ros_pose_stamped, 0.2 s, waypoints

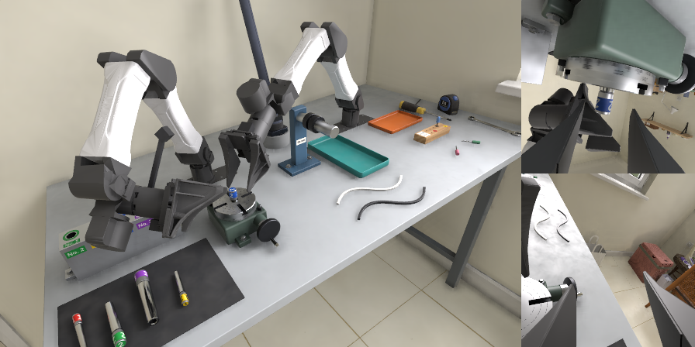R 368 -359 170, 57 79 -22, 71 -35 61, 75. L 285 -282 99, 49 -78 -40, 84 54 -1, 50. Camera 819 -505 498, -74 39 -54, 52 85 -9
right_pose: {position: {x: 0.3678, y: -0.3590, z: 0.1699}, orientation: {x: -0.538, y: -0.566, z: -0.619, w: 0.085}}
right_gripper: {position: 0.0747}
left_pose: {position: {x: 0.2852, y: -0.2817, z: 0.0989}, orientation: {x: 0.399, y: 0.735, z: -0.268, w: 0.478}}
left_gripper: {position: 0.0504}

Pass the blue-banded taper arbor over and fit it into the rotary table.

right_pose: {position: {x: 0.3711, y: -0.3722, z: 0.1826}, orientation: {x: -0.534, y: -0.566, z: -0.626, w: 0.051}}
left_pose: {position: {x: 0.2732, y: -0.2658, z: 0.1323}, orientation: {x: 0.397, y: 0.729, z: -0.275, w: 0.484}}
